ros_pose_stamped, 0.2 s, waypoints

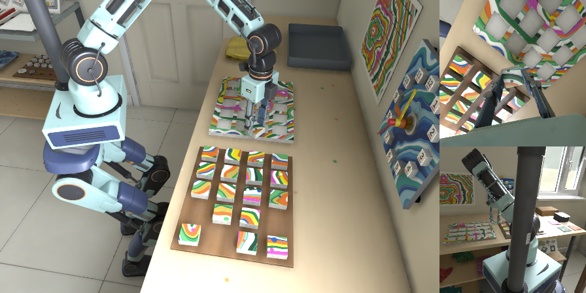R 511 -146 82, 0 0 -100, 82 58 0, 47. Camera 270 -843 712, 13 70 -70, 98 -18 -1
pose: {position: {x: 0.5105, y: -0.1464, z: 0.0824}, orientation: {x: -0.459, y: -0.888, z: 0.001, w: 0.001}}
gripper: {position: 0.0466}

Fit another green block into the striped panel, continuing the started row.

pose: {position: {x: 0.5535, y: -0.0994, z: 0.0820}, orientation: {x: -0.367, y: -0.930, z: -0.001, w: 0.000}}
gripper: {position: 0.0391}
